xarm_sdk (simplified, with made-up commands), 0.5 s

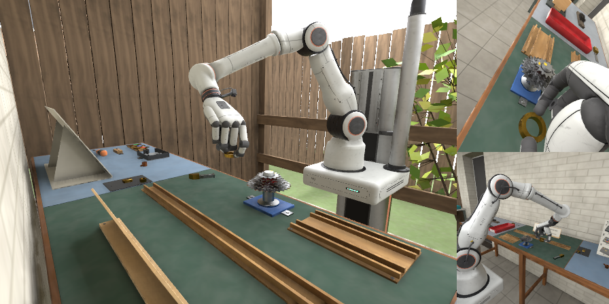R 562 -121 105, 1 -1 -100, 11 99 -1, 23, tips 24 37 155, 24 97 156, 9 64 89, -14 60 80, -31 60 72. Base. Camera 1059 499 302, -60 -77 -22, -78 62 -2
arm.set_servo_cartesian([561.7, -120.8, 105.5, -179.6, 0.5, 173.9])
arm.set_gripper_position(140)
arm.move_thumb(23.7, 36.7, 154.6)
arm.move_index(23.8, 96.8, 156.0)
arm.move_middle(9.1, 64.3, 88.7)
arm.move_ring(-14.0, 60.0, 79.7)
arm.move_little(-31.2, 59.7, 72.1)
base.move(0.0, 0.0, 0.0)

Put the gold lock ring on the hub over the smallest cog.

arm.set_servo_cartesian([570.8, 3.2, 104.9, -180.3, -0.1, 193.5])
arm.set_gripper_position(45)
arm.move_thumb(24.2, 42.2, 152.5)
arm.move_index(24.1, 91.1, 154.1)
arm.move_middle(9.3, 63.6, 89.0)
arm.move_ring(-14.2, 60.3, 79.3)
arm.move_little(-30.7, 59.7, 72.2)
base.move(-0.2, 0.0, 0.0)
